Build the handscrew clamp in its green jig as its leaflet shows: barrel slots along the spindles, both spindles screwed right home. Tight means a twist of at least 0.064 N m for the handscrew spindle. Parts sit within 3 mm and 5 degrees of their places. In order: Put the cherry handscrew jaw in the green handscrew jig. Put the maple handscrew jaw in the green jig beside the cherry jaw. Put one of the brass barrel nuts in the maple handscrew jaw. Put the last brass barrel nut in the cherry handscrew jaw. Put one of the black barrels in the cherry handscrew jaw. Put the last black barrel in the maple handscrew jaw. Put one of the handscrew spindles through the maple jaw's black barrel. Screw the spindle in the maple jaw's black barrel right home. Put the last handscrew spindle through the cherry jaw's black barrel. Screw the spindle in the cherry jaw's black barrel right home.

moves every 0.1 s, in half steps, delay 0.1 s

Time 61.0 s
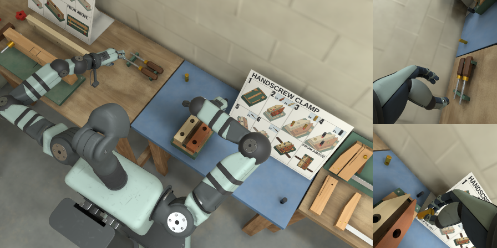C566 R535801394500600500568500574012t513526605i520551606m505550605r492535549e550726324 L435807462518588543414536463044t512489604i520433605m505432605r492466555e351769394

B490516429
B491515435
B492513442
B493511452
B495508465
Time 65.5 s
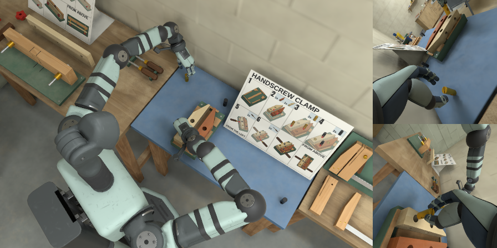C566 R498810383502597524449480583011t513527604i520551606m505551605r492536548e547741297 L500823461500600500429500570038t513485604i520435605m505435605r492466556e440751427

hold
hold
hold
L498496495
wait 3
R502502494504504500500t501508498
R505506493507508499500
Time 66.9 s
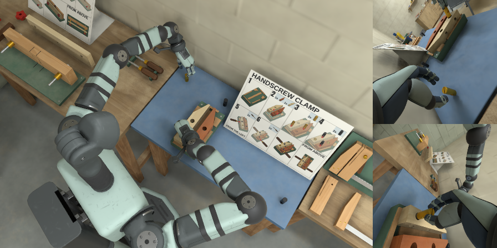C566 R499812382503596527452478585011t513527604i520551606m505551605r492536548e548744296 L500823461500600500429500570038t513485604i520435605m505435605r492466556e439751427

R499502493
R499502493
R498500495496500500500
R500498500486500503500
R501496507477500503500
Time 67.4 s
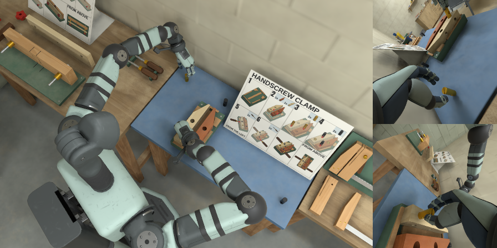C566 R499813382502597523452481586011t513527604i520551606m505551605r492536548e547743297 L500823460500600500429500570038t513485604i520435605m505435605r492466556e439751427

R502498512474500504500
R501500513476500505500
R501502509483500504500
R500504504490500502500
R501502498496500500500
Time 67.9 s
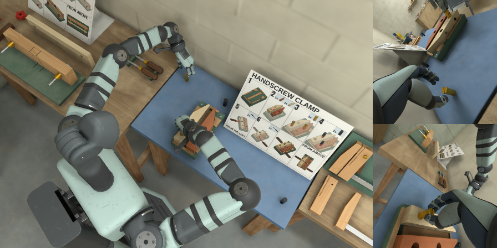C566 R499814384499600505452495588011t513527604i520551606m505551605r492536548e543739304 L500823461500600500429500570038t513485604i520435605m505435605r492466556e439751427

hold
R499498497
hold
hold
hold
R501510498500498500500
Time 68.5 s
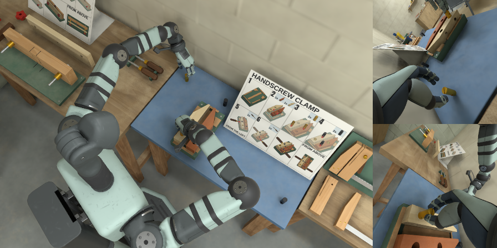C566 R499814384499600504452496588011t513527604i520551606m505551605r492536548e543739305 L500823460500600500429500570038t513485604i520435605m505435605r492466556e439751427

R499522497500496500500
R499528497500494500500e503526508
R500524496e505526504
R500516496500498500500
R501510498t502506499i499496499
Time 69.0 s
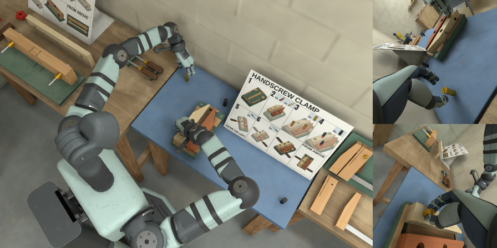C566 R499820384499600503449496586011t513527604i520551606m505551605r492536548e544743306 L500823461500600500429500570038t513485604i520435605m505435605r492466556e439751427

Rt501502500i500499500m500499500
R499500497t499500500i500501500m500501500
Rt499499500
Ri500501500m500501500
Rt500499500m500501500
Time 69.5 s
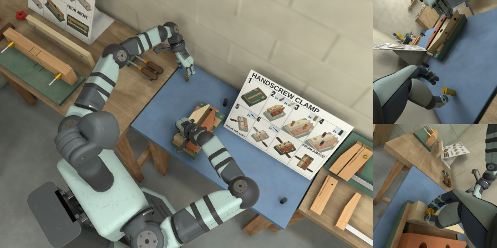C566 R499821385499600503449497586014t513525605i520552606m506552606r492536548e544744306 L500823460500600500429500570038t513485604i520435605m505435605r492466556e439751427

Rt500497500i500503500m500503500
Rt500492499i500507499m500507499r500499502
Rt500490499i500508499m500508499r500499504
Rt500494500m500506500r500499505
Rt500499500r500499505
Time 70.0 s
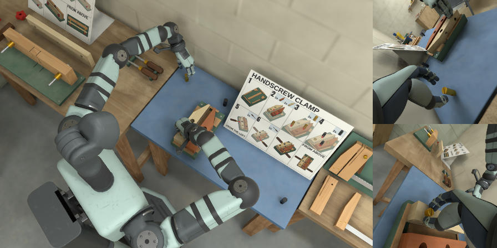C566 R499821384499600503449497586029t513517604i520559605m506559605r492535551e544744306 L500823460500600500429500570038t513485604i520435605m505435605r492466556e439751427

hold
Rr500499502
Rr500500501
Rr500500501
Ri500499500
hold
R500496496 L500500496
R502478494502500501500 L504510495
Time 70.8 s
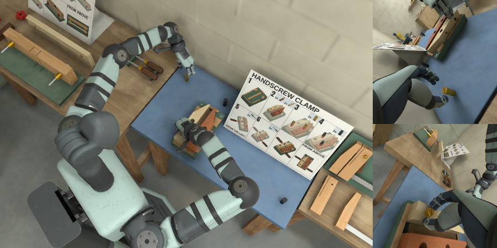C566 R499821384499600503449497586030t513518604i520560605m506561605r492534555e544744306 L500823460500600500429500570038t513485604i520435605m505435605r492466556e439751427

R509458489504502500500 L509522495t500499500i500501500m500501500
R531456468510510498500 L507528494t500496500i500504500m500504500
R554466445515520495500 L504524495
R573474429519524495500 L502518494t500499500i500500501m500500501
R580478423520526493500e525512374 L500516494t500495500i500501500m500502500r500500498
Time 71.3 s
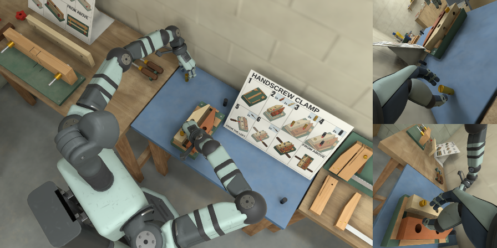C566 R510811375503599514460488591030t513518604i520560605m506561605r492534555e549739288 L502830460500600500429500570031t513482604i520438605m505438605r492466556e442757427

R581480421521526491500e515524372 L500510496t500499500i500502500m500503500r500500499
R578480424520526489500e503528375 Lt500496501i500506500m500507500
R579482425518526488500 Lt500494500i500509500m500509500r500500501
R579484425515524489500 Lt500490500i500511500m500505500
R581486426515524491500 Lt500495500i500505500m500505500
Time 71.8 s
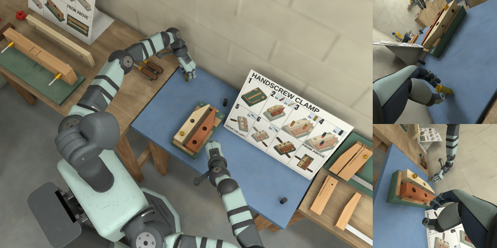C566 R532806356517594529480474595030t513518604i520560605m506561605r492534555e549746253 L502832460500600500429500570017t513476604i520447605m505446605r492466555e443758427

R582490424512526492500 Lt500497500i500504500m500504500
R581492426508526492500 Lt500499499i500502499m500502499
R581494428508524492500 Lt500496498i500503499r500500498
R581496426506524492500 Li500502499
R581498426505526493500 Lt501494499i500503500m500502500r500500497
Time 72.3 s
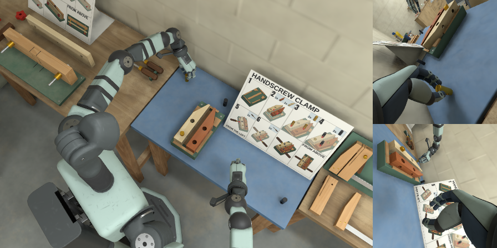C566 R555805336530590532500467594030t513518604i520560605m506561605r492534555e536756228 L502832460500600500429500570013t513474604i520449605m505448605r492466554e443758427

R581500428503526497500
R581504428502524496500 Lm500503499r500500498
R581504428501524498500 Li499503499r500499498
R581504428501524498500
R576504434501524498500
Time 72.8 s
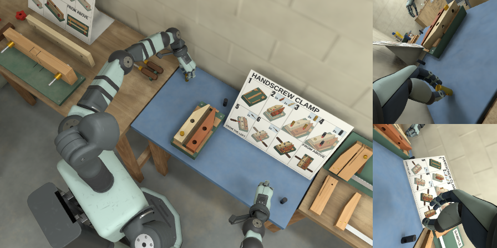C566 R578806316539588525521465591030t513518604i520560605m506561605r492534555e526762218 L502831460500600500429500570012t513474604i520450606m505449605r492465551e443758427

R565504443501520498500
R549502456500516500500
R532500470500510500500
R515498485500506500500
hold
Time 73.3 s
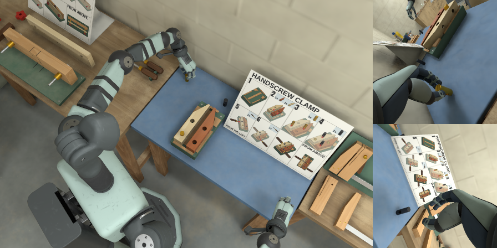C566 R590807306542588521532464588030t513518604i520560605m506561605r492534555e524764216 L502831460500600500429500570012t513474604i520450606m505449605r492465551e443758427

hold
hold
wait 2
R496498500 L496498500
hold
R497498501
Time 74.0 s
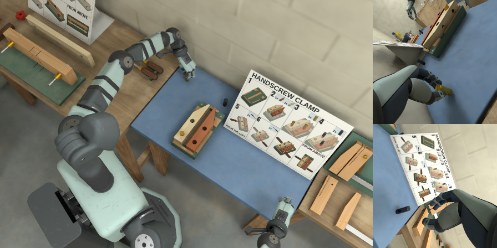C566 R590807306542588520532464588030t513518604i520560605m506561605r492534555e524764216 L502831460500600500429500570012t513474604i520450606m505449605r492465551e443758427

hold
hold
L496482498
L496464498
L498458499
L497464497
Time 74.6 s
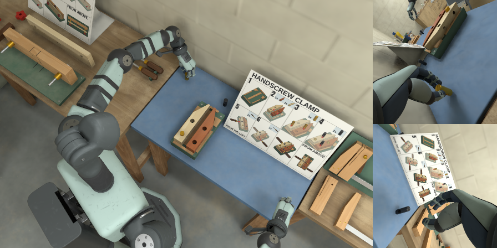C566 R590807306542588520532464588030t513518604i520560605m506561605r492534555e524764216 L502827461500600500429500570012t513474604i520450606m505449605r492465551e442754427

L497478497t501493499i499504499m500502500r500500499
Lt501492498
Lm500503499r500499498
Li499505498
hold
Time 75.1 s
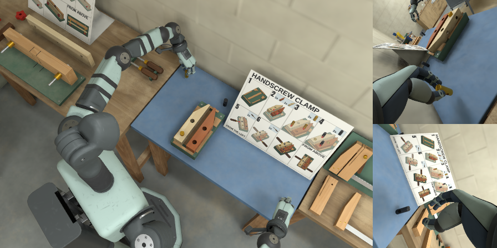C566 R590807306542588520532464588030t513518604i520560605m506561605r492534555e524764216 L502824460500600500429500570012t513473605i520449606m506448606r492465549e441752427

Lr500500499
L498496495501498498500
L501488481501494492500
L504480460502488486500
L507470438502482479500
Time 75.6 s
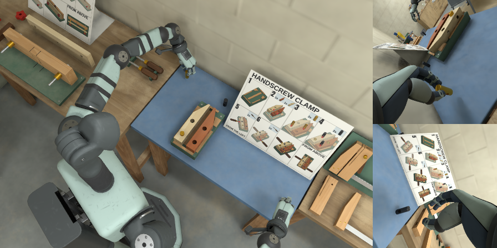C566 R590807306542588520532464588030t513518604i520560605m506561605r492534555e524764216 L503822458504600501427502568012t513473605i520450605m506449605r492464548e435747428

L512464420503478473500e405466514
L515460409504476471500e407480510
L517460403503474473500
L521462398504474476500
R500502500t500498500i500503500m500502500 L520468396502474479500
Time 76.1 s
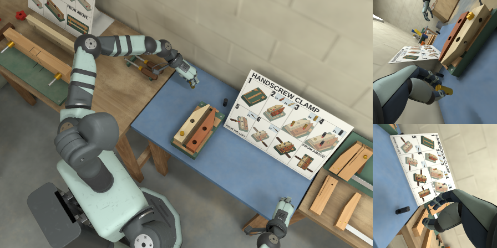C566 R590806306542588520532464588030t513518604i520560605m506561605r492534555e524764216 L508813436526596508416518551012t513473605i520450605m506449605r492464548e413740430

R505508509498502506500t500496500i500504500m500504500 L521470394500474485500
R510518517494506515500 L523476395498474490500
R518528529491508522500 L524484397493474497500
R524534536488508528500 L526492398486474503500
R525538539487508531500 L523494404482474506500
